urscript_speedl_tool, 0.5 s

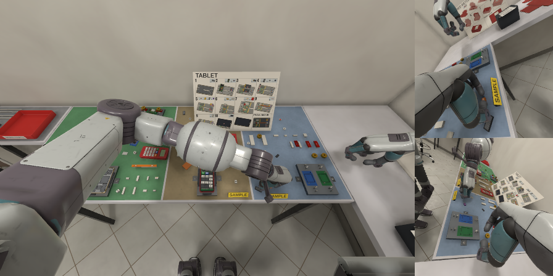R 579 530 292, 0 100 1, -90 0 43, 12, tips 24 35 133, 26 80 135, 9 54 93. L 271 657 238, 0 100 0, -96 0 -27, 7, tips 24 -38 133, 27 -75 136, 9 -54 92. Base. Head 0 53. Camera 666, 0 80 60, 100 0 0

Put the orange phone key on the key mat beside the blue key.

speedl(in_tool([0.000, 0.000, 0.000, 0.00, 0.00, 0.00]), a=5) # right
rq_move(230) # right
set_thumb([0.000, 0.000, 0.000]) # right
set_index([0.000, 0.000, 0.000]) # right
set_middle([0.000, 0.000, 0.000]) # right
speedl(in_tool([0.001, -0.001, 0.008, 0.00, 0.00, 0.00]), a=5) # left
rq_move(255) # left
set_thumb([0.000, -0.014, 0.000]) # left
set_index([0.001, 0.016, 0.000]) # left
set_middle([0.000, 0.000, 0.000]) # left
set_base([0.000, 0.000, 0.000])
set_head([0.00, 0.00])
